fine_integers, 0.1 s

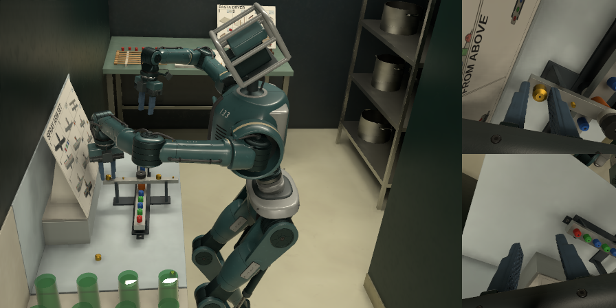R 382 -301 216, 12 11 -99, -68 73 0, 44. L 503 12 113, -1 0 -100, -97 -22 1, 25. Base. Camera 311 1460 1043, -13 -86 -50, -99 12 6
38224,-30117,21552,-10927,27853,885,4406,50342,1156,11323,24509,-19552,-62,2501,0,0,0

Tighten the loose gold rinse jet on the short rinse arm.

38238,-30126,21561,-10925,27853,886,4407,50267,1175,11368,24489,-19530,-36,2501,-17,-4,0
